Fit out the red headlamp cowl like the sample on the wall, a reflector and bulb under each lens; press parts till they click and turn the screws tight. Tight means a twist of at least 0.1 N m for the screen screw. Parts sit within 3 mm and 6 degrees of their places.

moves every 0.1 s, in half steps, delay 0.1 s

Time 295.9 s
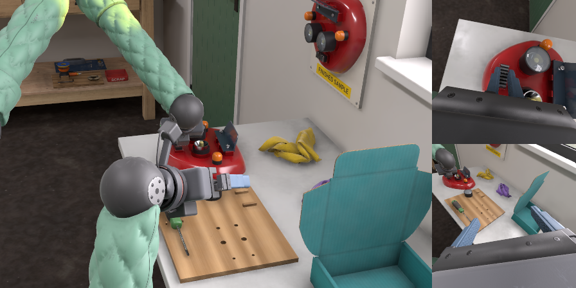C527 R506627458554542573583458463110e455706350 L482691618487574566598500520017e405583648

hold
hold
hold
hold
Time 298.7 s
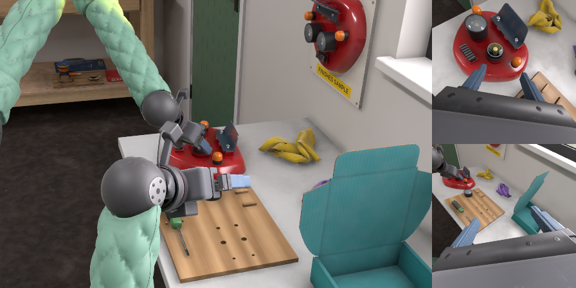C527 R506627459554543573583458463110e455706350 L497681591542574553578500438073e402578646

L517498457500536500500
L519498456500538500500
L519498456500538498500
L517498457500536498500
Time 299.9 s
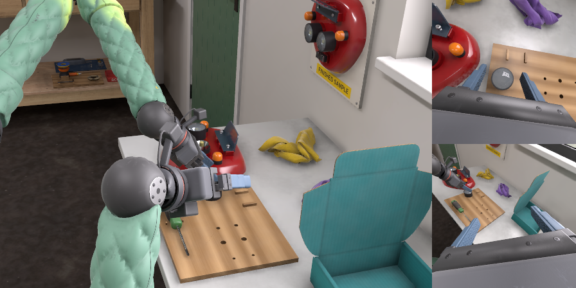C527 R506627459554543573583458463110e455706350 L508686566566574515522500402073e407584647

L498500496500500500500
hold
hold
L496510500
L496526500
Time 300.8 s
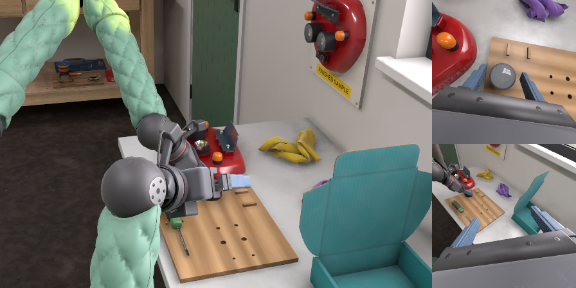C527 R506627459554543573583458463110e455706350 L508694565566574515522500402073e412589648

L498506498
hold
hold
L496496500500500500460
L498496500500500500460
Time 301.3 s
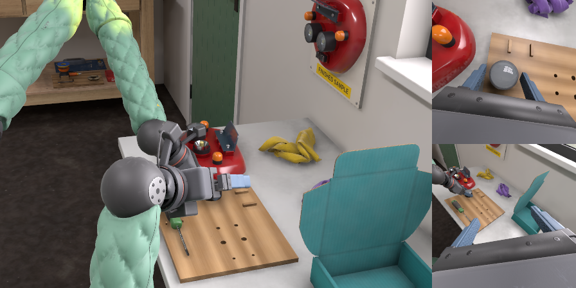C527 R506627459554543573583458463110e455706350 L508697565566574515522500402073e414590648

L498496498500500500460
L498496498500500500460
L498496498500500500490
L498496500500500500490
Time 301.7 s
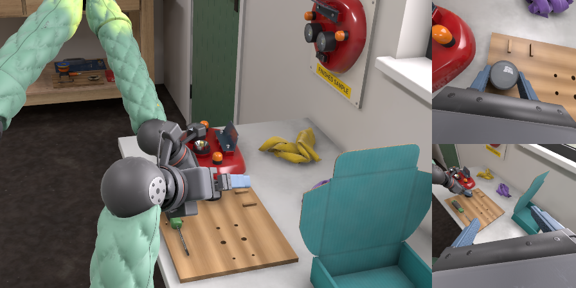C527 R506627459554543573583458463110e455706350 L508697565566574514522500402055e414590648

L498496500500500500490
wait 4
L498478498
L496454500e486478495
L495426510502498500500e464464497
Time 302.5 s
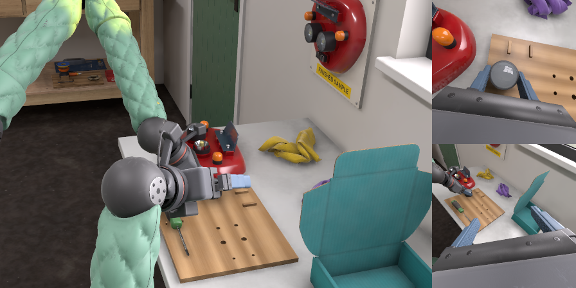C527 R506627459554543573583458463110e455706350 L508694565566574514522500402055e413589648

L494412525502494500500e448456496
L491418545500490500500e435444489
L487436565500486500500e431446487
L485454587500480500500e430464497
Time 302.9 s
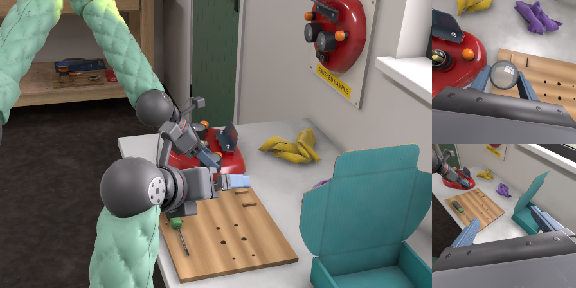C527 R506627459554542573583458463110e455706350 L506678572565574518526500404055e400580648

L482474604500476500500e434482505
L481490612502476500500
L480500606502478500500
L483510592502482500500
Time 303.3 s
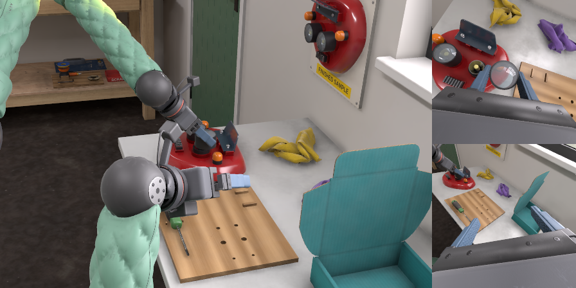C527 R506627459554543573583458463110e455706350 L503674594561574528541500409055e383574648

L488516573502486500500
L490520549502490500500
L492520531
L495510512
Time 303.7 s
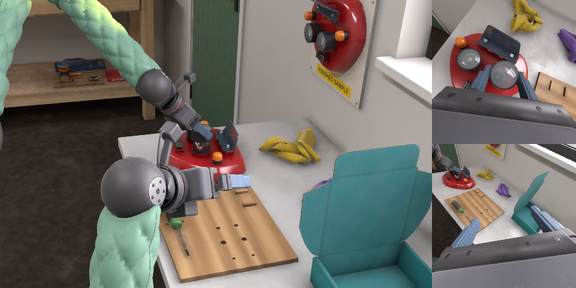C527 R506627459554543573583458463110e455706350 L501678608559574534550500413055e376574648

hold
hold
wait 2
L500498500
L500502500
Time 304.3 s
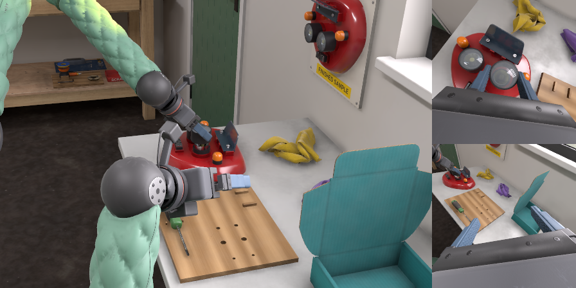C527 R506627459554543573583458463110e455706350 L500679609559574534550500413055e375574649

L500504500
L498506500
L498506500
L498508498
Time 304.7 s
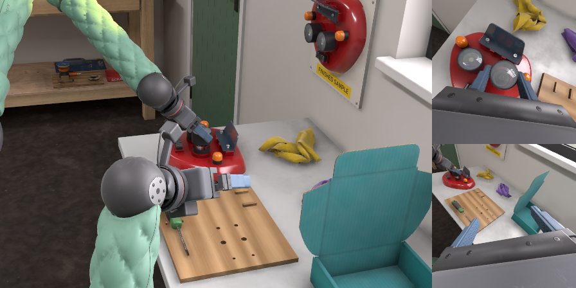C527 R506627459554543573583458463110e455706350 L501681610559574534550500413055e376575649

L498508498
L498508498
L498508498
L496508498
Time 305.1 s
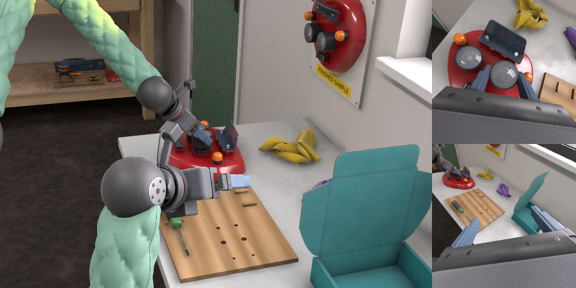C527 R506627459554543573583458463110e455706350 L501683610559574534550500413055e378577650

L496508498
L498508500
L498508500
L498508498
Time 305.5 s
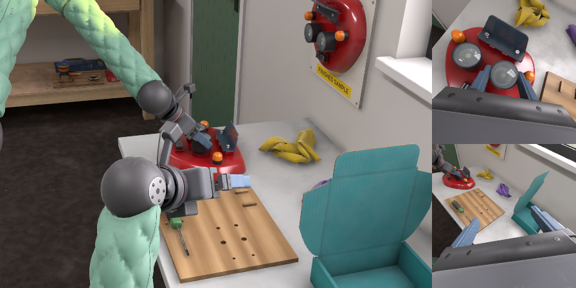C527 R506627459554543573583458463110e455706350 L501686610559574534550500413055e379579651

L498508498
L498508498
L498508500
L498512500
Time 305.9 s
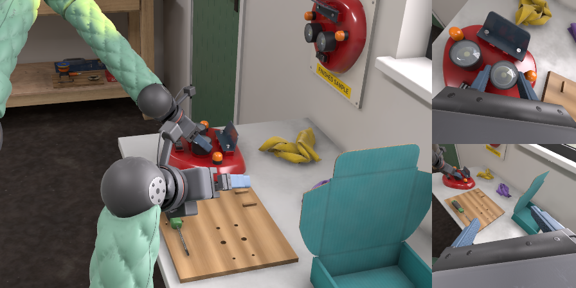C527 R506627459554542573583458463110e455706350 L501688610559573534550500413055e380581652

L498518500
L500520500
L500526500
L498498500
